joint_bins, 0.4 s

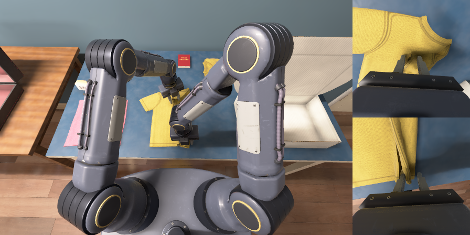R joints -31 52 2 122 -50 34 82, 315 -48 30, 0 -15 -99, -1 -99 15, 32. L joints -20 65 -8 75 -5 44 44, 551 9 28, 0 -15 -99, 41 -90 14, 32. Torso joints 519. Base. Head 0 60. Camera 40 0 735, 49 0 -87, 0 -100 0

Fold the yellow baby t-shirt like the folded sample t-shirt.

138 119 132 134 128 114 121 75 119 123 116 136 121 132 137 74 128 128 128 128 128 128
